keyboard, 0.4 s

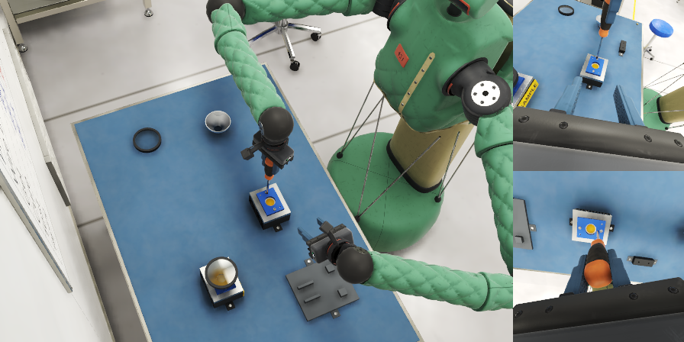R 116 1526 895, 0 100 0, -71 0 70, 29. L 221 1520 707, -41 55 73, 87 0 49, 50. Base. Camera 1766, 4 87 50, 100 -5 0

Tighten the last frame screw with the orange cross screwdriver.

R> a2 w5 q33 x29
